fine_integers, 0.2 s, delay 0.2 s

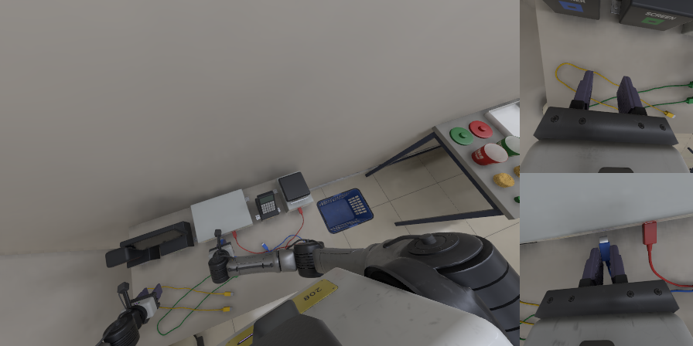R 272 135 58, 45 -7 -89, -15 -99 0, 15. L 240 432 130, 41 -9 -91, -21 -98 0, 40. Camera 209 -26 926, 32 -17 -93, -47 -88 0
27155,13508,5793,30155,-2251,7232,1467,24016,43197,13002,30062,-3125,6607,4023

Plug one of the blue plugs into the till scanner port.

27306,13322,5810,30161,-2243,7239,0,24025,43200,13004,30064,-3120,6609,4023
